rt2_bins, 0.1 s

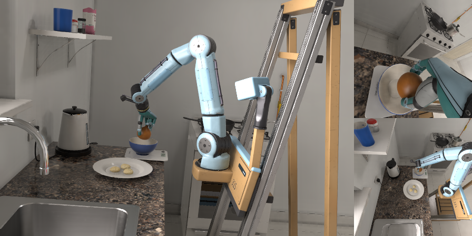R 544 -343 137, 1 3 -100, -45 -89 -4, 64, tips 15 5 124, 24 84 125, 6 86 125, -10 43 56, -22 41 51. Camera 487 1487 600, -6 -98 -20, -99 4 9

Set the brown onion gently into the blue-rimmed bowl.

0 128 128 128 128 128 128 123 128 128 128 128 128 128 128 128 128 128 128 128 128 128 128
